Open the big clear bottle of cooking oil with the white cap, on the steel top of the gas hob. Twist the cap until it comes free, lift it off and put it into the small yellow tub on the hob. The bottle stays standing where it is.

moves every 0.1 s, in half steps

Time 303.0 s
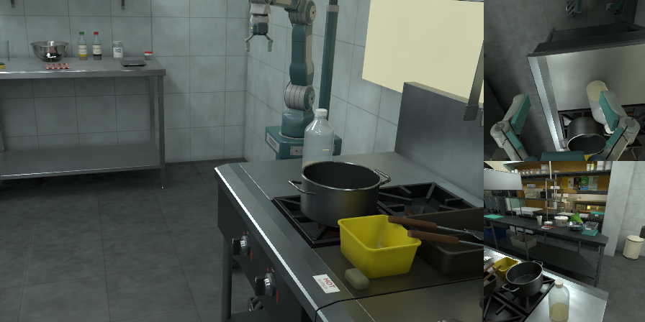C520 R517557721500600500598500522070

R499498502
R505500495500508500500
R515504484500524500500
R525510470500540500500
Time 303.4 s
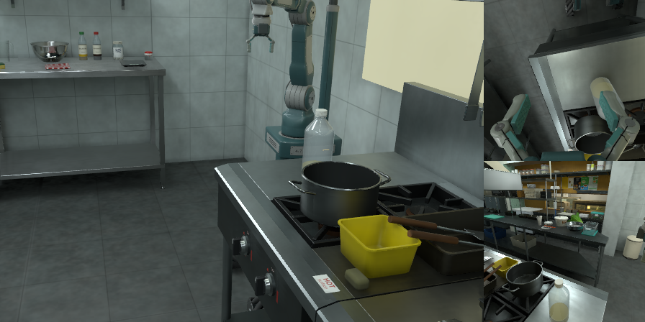C520 R519558718500600500600500510070

R535514458500556500500
R544518448500570500500
R551522438500584500500
R557524433498592499500
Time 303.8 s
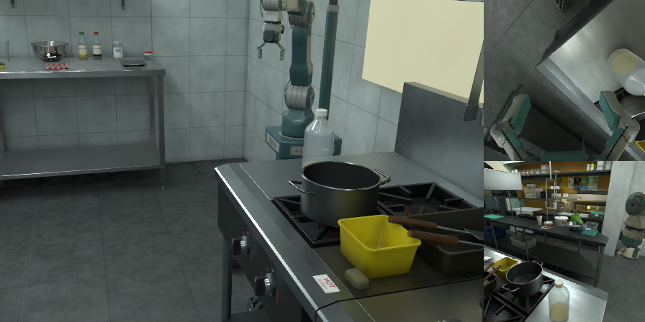C520 R530563706500600500590501456070

R557524431498594499500
R559524432498594499500
R560526430500596500500
R558526429500598500500
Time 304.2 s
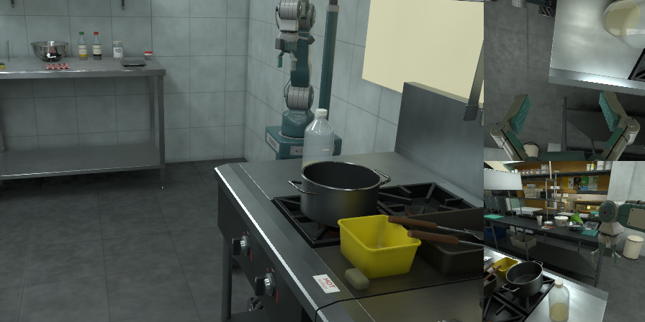C520 R543569690499600501540501408070

R558526427498598499500
R560524430498598499500
R560526430498598499500
R557526433498594499500
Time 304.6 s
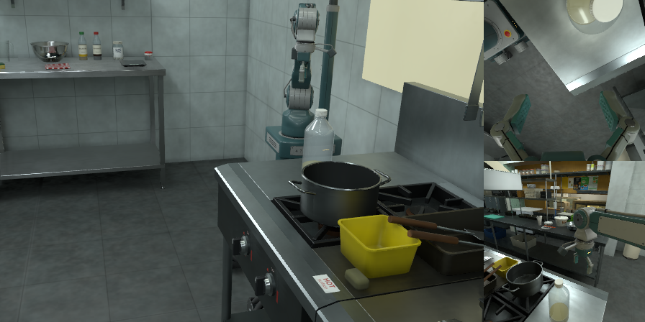C520 R556575674500600500469500405070

R554524434498590499500
R547518445500578500500
R540516453500566500500
R531512463498554499500
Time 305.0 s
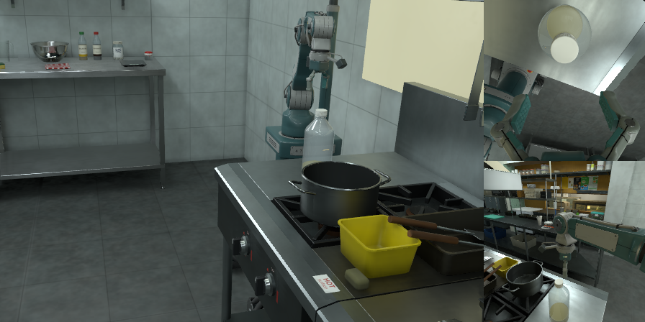C520 R566580662500600501424500435070

R522508473498540499500
R513502485498524499500
R505500495500510500500
hold
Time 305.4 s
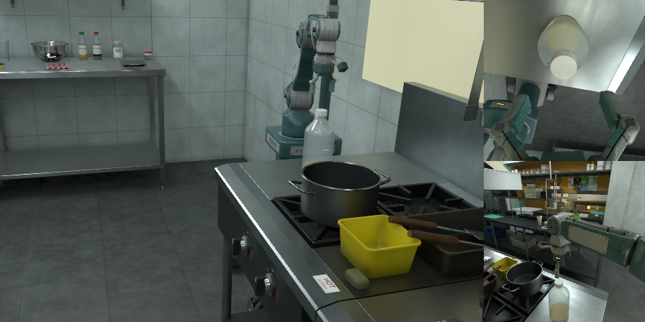C520 R568581659500600500414500448070

hold
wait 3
R496494505
hold
hold
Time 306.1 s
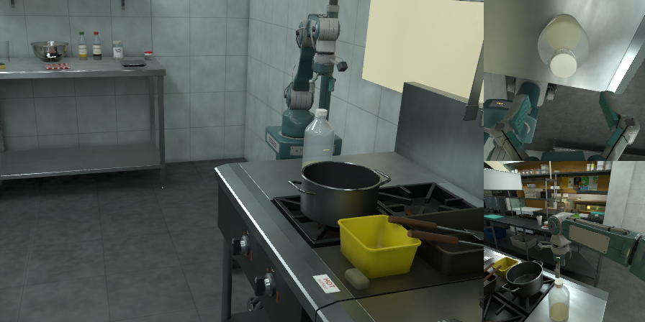C520 R568581660500600500415500448070

hold
R500506500500500500460
R501518498498500499460
R502530499498500499460
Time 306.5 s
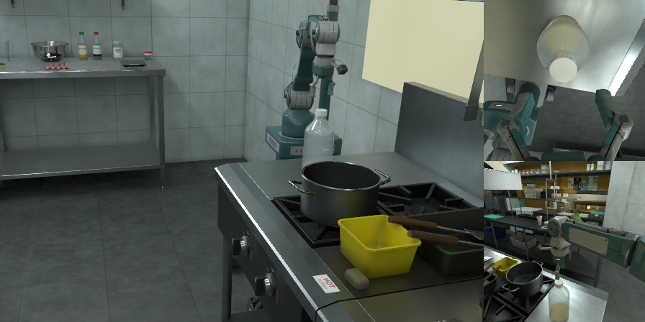C520 R568584659500600500415500448056

R502534499500500500465
R503532497500500500500
R501526498
R500518500
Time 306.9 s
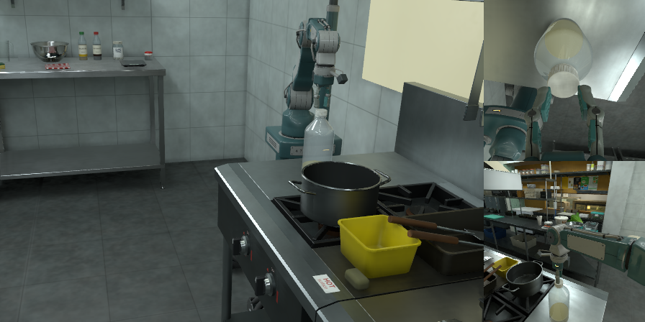C520 R569591658500600500415500448029

R500512500
R500504500
R499500502
hold
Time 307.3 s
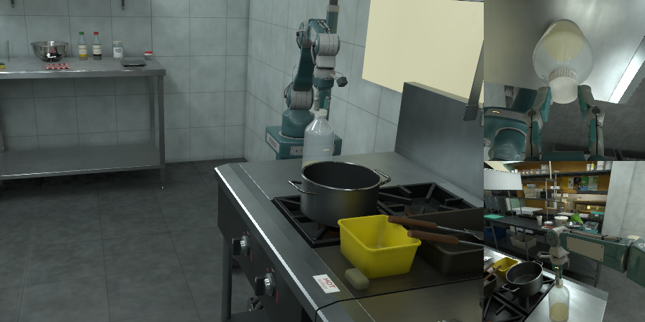C520 R569592658500600500415500448029

hold
R499498502
R499506502
R499514502
R499522502
R499526502
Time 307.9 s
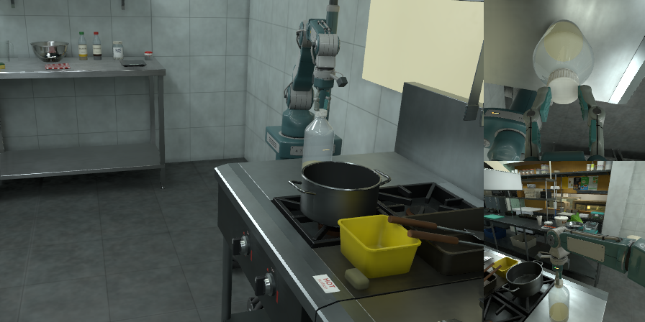C520 R569593658500600499415499448030

R499532502502500501497
R498538501502498501505
R498542501502486499500
R498544501504474499507
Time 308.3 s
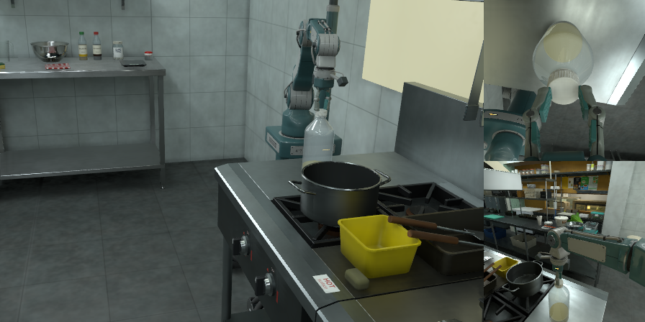C520 R569593658500600497416499445030

R498546501506466500500
R498548499506464500500
R498548499504464499504
R498550499504464499500
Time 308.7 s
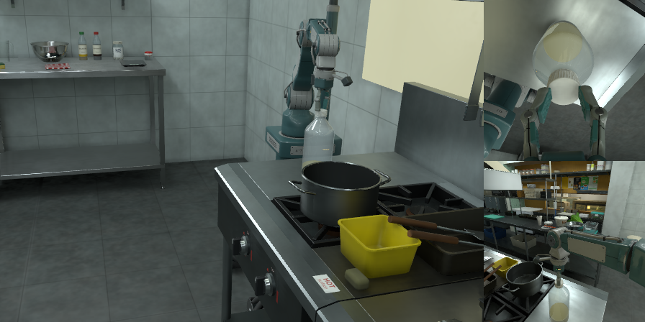C520 R569593658500600498429498430032

R498550499504464499500
R498550499506466500500
R496550499506478500500
hold
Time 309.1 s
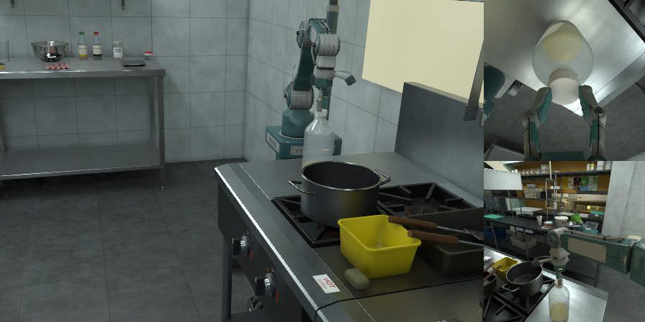C520 R569593658500600497448498415032

hold
R496492499506498500510
R496486499511498499500
R498492501506500500507
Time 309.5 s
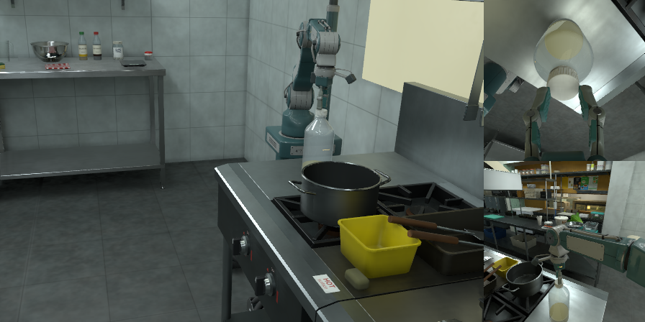C520 R569591658500600501449501414036

R498500501502500501516
R499496504
R499500504
R499506504
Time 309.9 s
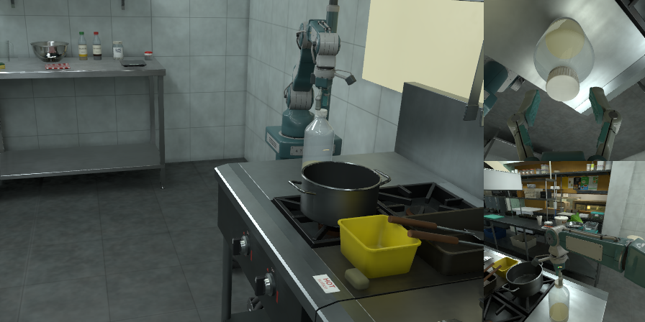C520 R569592658500600502449502414052

R499514502
R499518502
R499520502
hold
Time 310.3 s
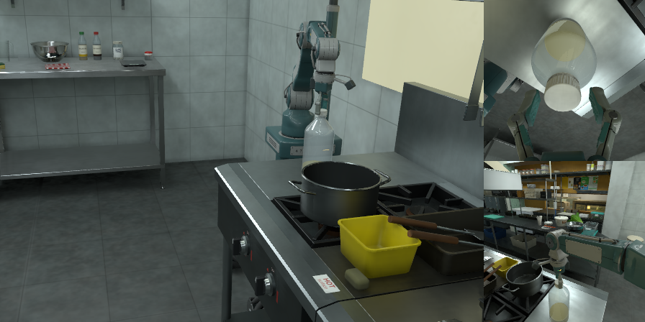C520 R569596658500600502449502414052

hold
R499496502
R499498502500500500460
R499498502500500500460
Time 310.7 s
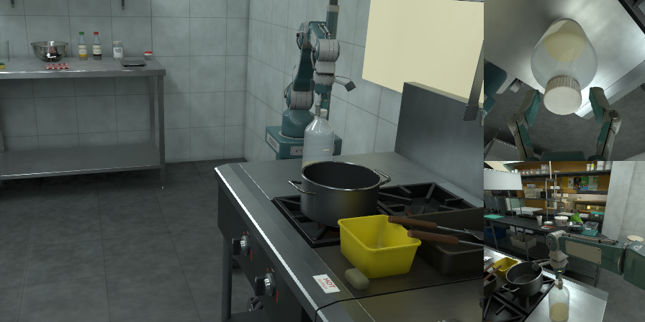C520 R569597658500600502449502414049

R499498502500500500460
R499496502500500500460
R499498502500500500490
R499498502500500500490
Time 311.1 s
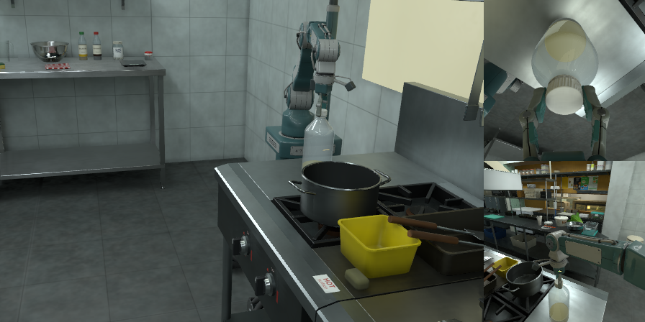C520 R569597658500600502449502414036

R498498501501500498490
hold
R499498502500500500500
hold
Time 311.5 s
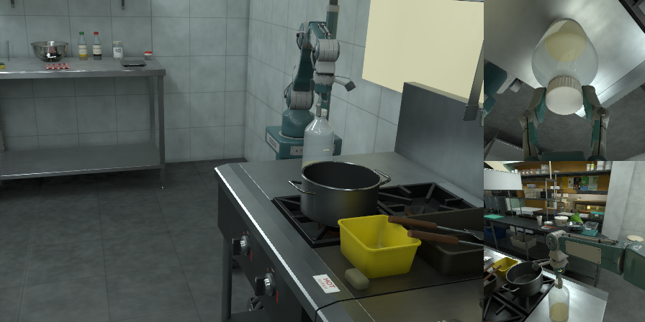C520 R569597658500600502449502414036

hold
hold
hold
R498504501
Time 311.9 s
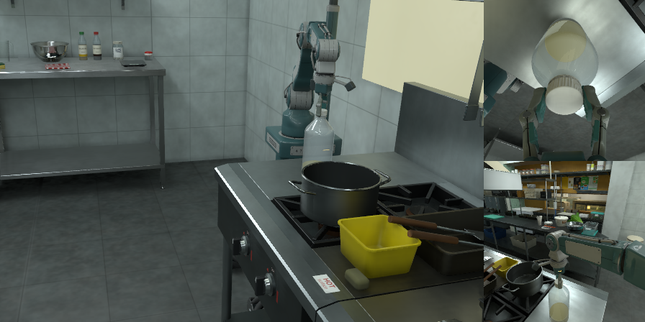C520 R569597658500600502449502414036

R498512501
R498516499500494500500
R498518499501482498500
R498518499501464498500
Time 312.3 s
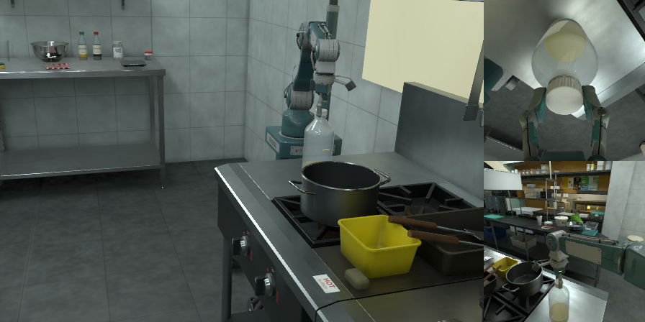C520 R569597658500600502454502411036

R498516499501442498500
R498516499501428498500
R498516499501422496500
R498518499501418496500
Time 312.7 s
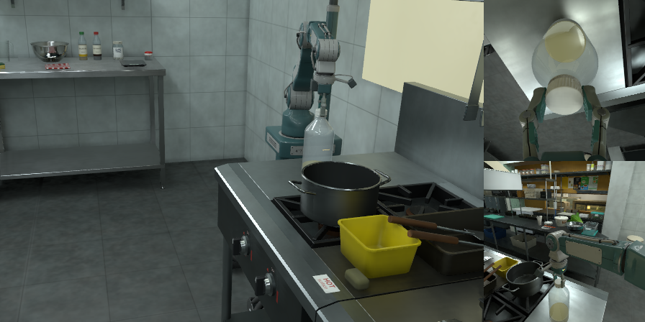C520 R569597658500600501508501400036

R498518499501418496500
R498518499503418497500
R498516499503416497500
R498516501501418498500
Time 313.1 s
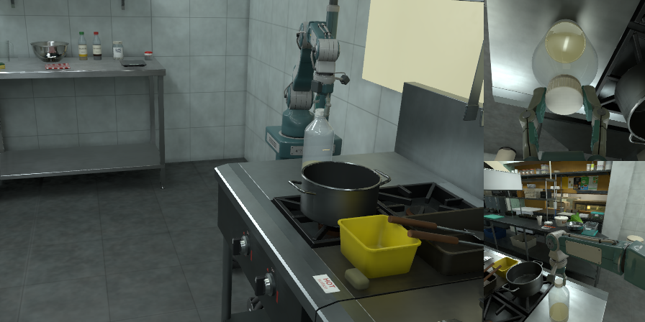C520 R569596658500600501563501422036

R498518501501418498500
R498518499503418497500
R498516499503416497500
R498518501503418497500
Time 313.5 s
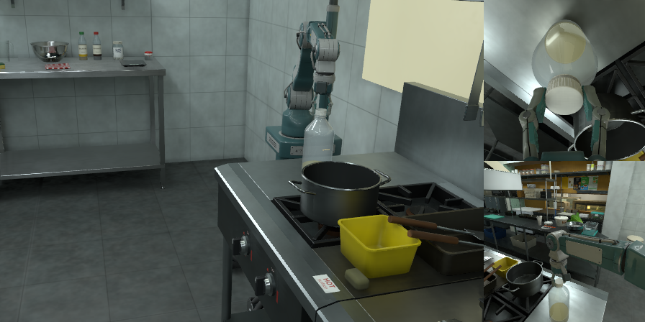C520 R569596658500600501596501472036

R499518502502418499500
R498516499503418497500
R498516499503418497500
R498518501503416497500
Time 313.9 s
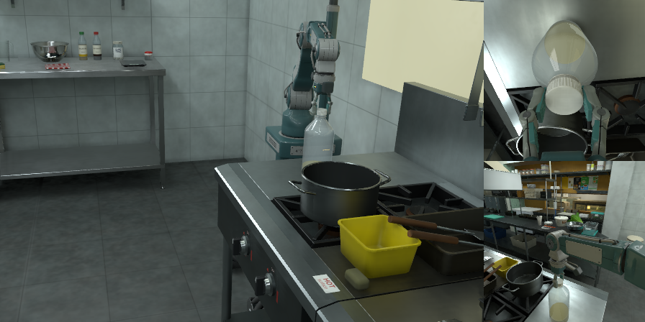C520 R569596658500600501595500530036

R499518502503418497500
R498518501503418497500
R498516499503418497500
R498516499502418499500
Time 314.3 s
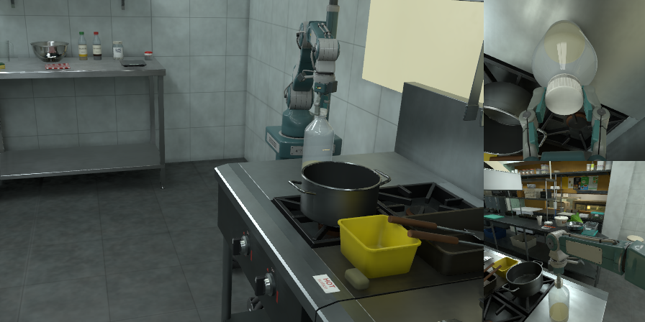C520 R569596658500600501567499574036

R499516502502418499500
R499518502503418497500
R498516501503418497500
R498518501503418497500
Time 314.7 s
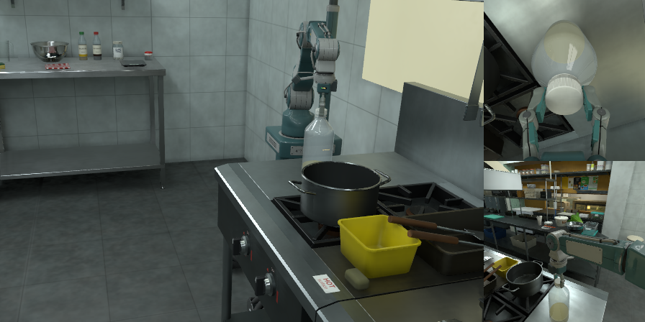C520 R569596658500600501506499600036

R499516502503418497500
R498518501502418499500
R498518501504416499500
R498518499504430499500
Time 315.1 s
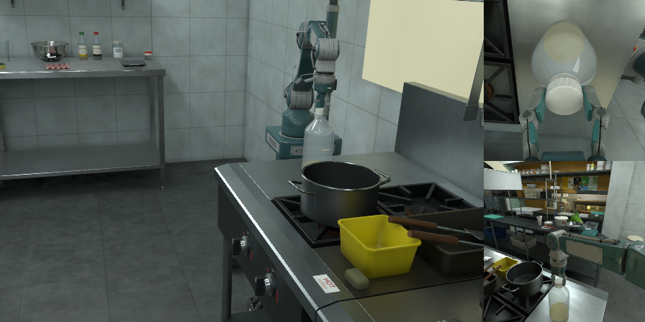C520 R569596658500600501455499589036

R498518499504452499500
R498516501502466499500
R499516502502470499500
R499518502502472499500
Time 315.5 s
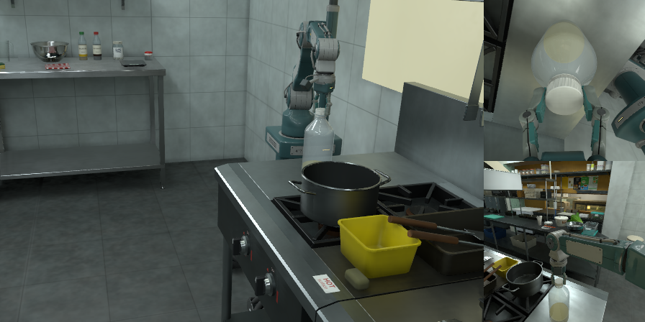C520 R569596658500600501429499571036

R498516501504472499500
R498516501504472499500
R498516499502472499500
R498518499502464499500
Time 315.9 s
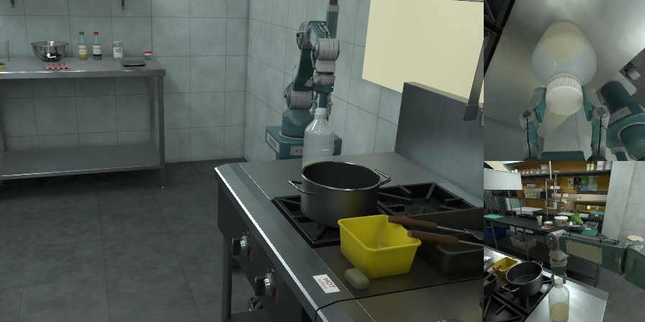C520 R569596658500600501416499554036

R498516501502452499500
R499516502502462499500
R499516502502482499500
hold
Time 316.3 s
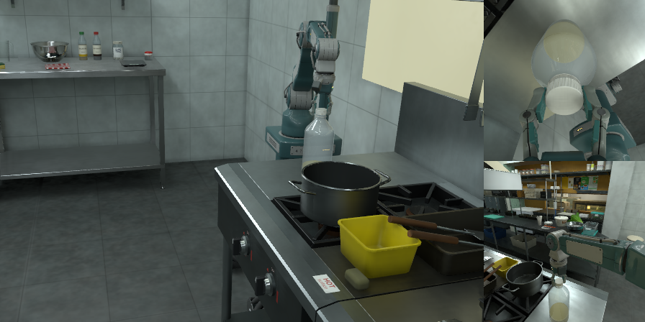C520 R569596658500600501407500536036

hold
R498494499
R498490499
R498480501
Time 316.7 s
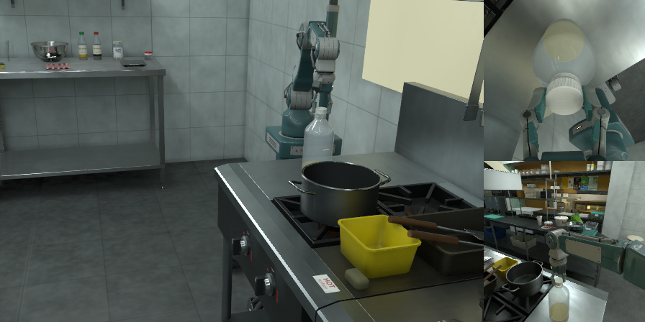C520 R569595658500600502406500535036

R499470504
R499454502
R499444502
R499450502
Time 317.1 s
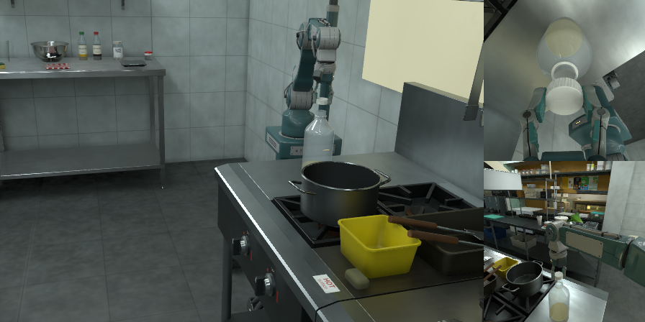C520 R569586658500600502406500535036

R499460502
R498478501
hold
R499498502
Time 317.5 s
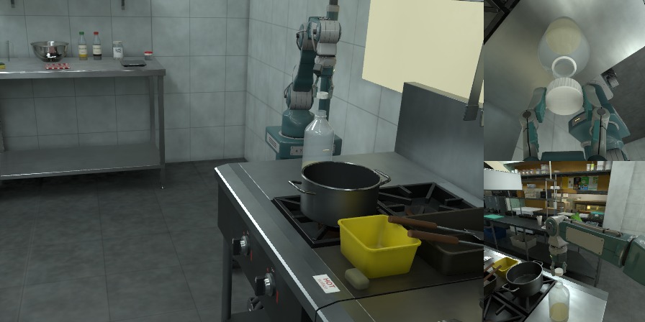C520 R569582658500600502406500535036

hold
R499496502
hold
B500498500
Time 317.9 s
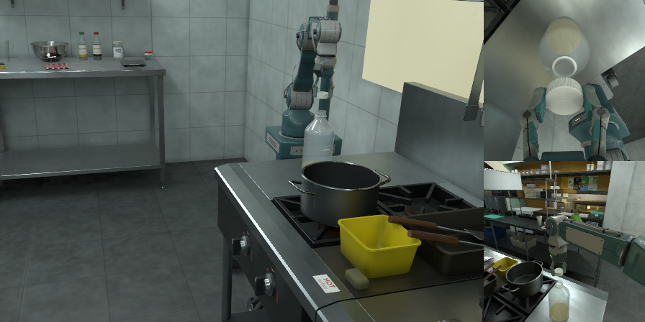C520 R569582658500600502406500535036

B500494500
B499487500
B499480500
B498473500
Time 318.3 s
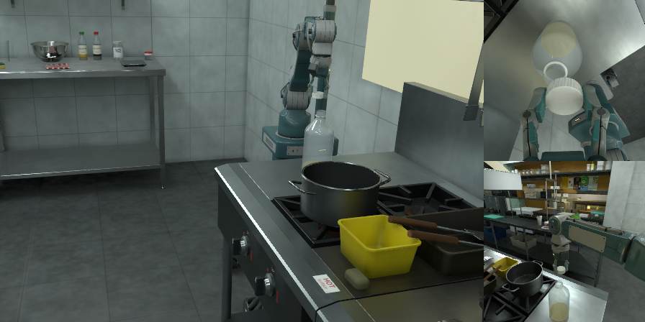C520 R563582657500600502406499535036

B498466500
B498460500
B498455500
B497451500
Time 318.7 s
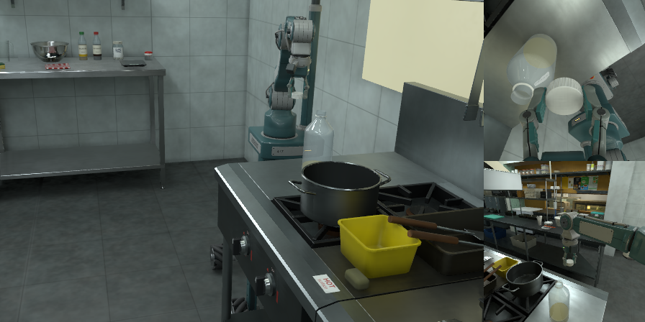C520 R545582654500600502406500535036

B496446501
B496442501
B497437500
B497434500
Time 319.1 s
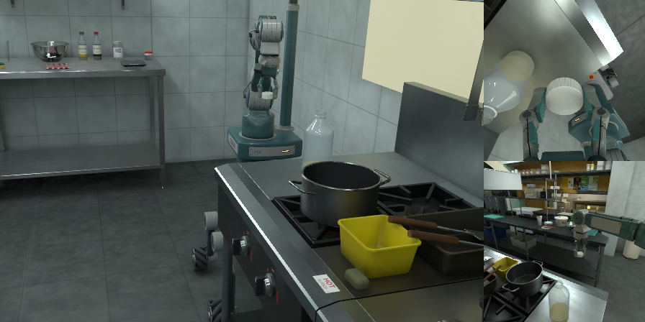C520 R520582649500600502406499535036

B496431500
B495429500
B496428500
B496427500
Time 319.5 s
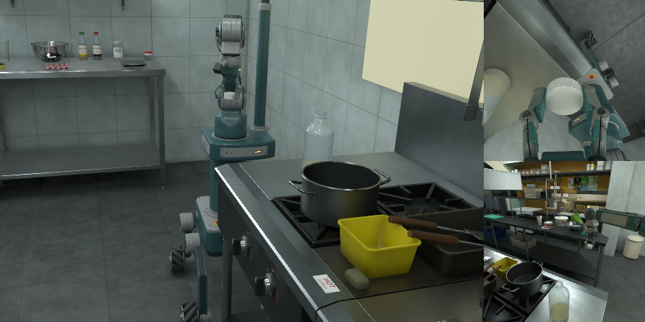C520 R489582644500600502406500535036

B496427500
B496428500
B496429500
B496430500
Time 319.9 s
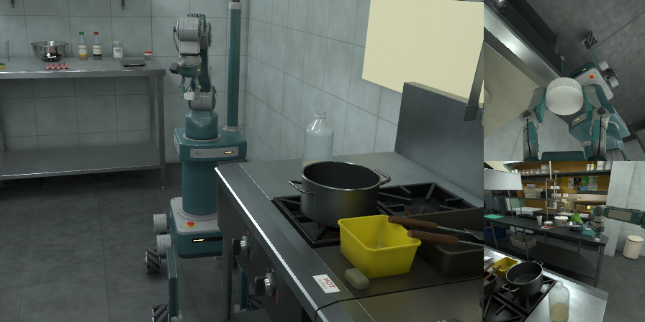C520 R458582639500600502406500535036

B496433501
B496436501
B496440500
B497444500
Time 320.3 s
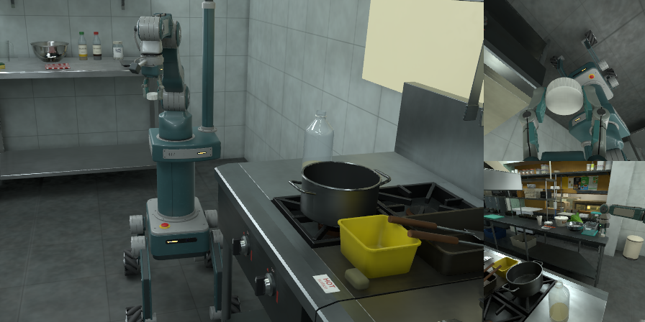C520 R431582635500600502406500535036

B497448500
B497453500
B498459500
B498465500
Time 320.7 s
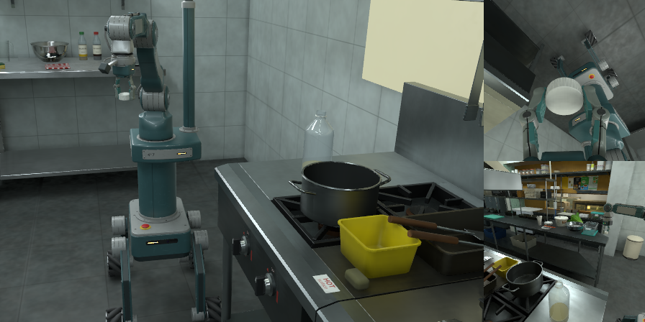C520 R412582631501600502406500535036

B498472500
B499478500
B500484500
B500491500
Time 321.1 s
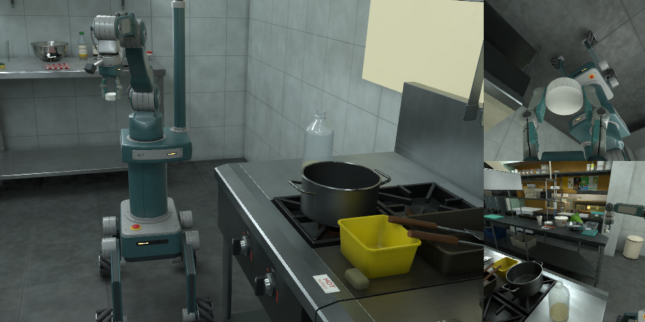C520 R403582630500600502406500535036

B501495500
B506490500
B515478500
B524464500
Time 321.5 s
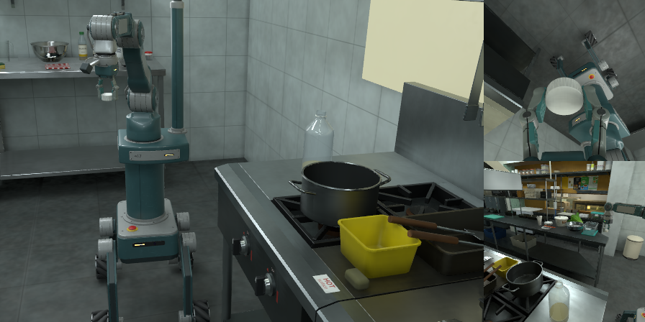C520 R400582625500600502406499535036

B529455500
B532451500
B531454500
B527461500
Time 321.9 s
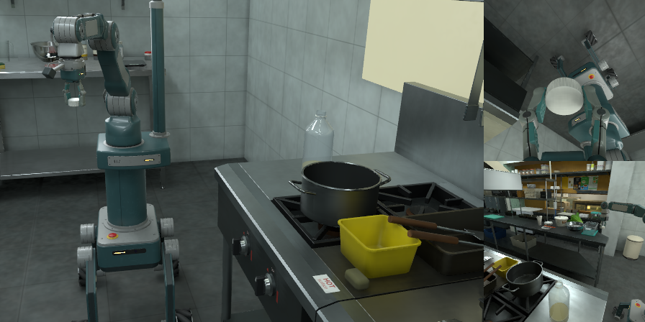C520 R380583606501600502406500535036

B520472500
B512484500
B505496500
R511496505499500502500 B504501500
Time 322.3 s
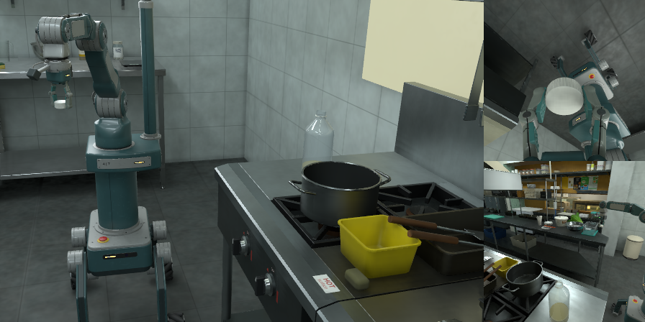C520 R376582601501600502406500535036

B509502501
B516499501
B523498501
B529497501
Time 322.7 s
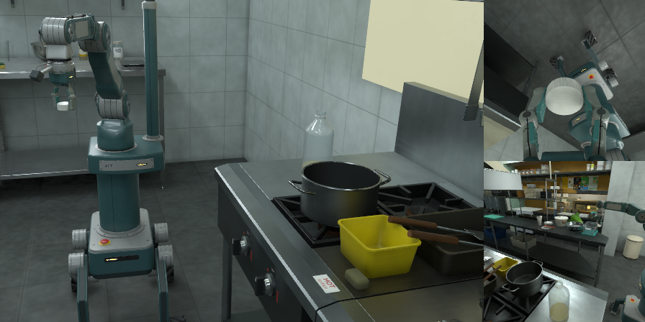C520 R379582594500600502406499535036

B534498502
B539499503
B544499503
B549500502
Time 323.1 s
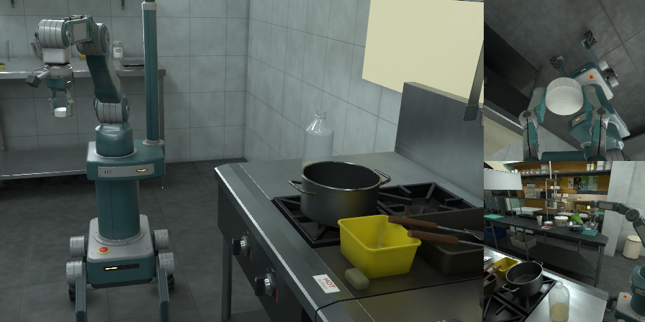C520 R383582576500600502406499534036

B553500503
B557499503
B561499503
B565499503
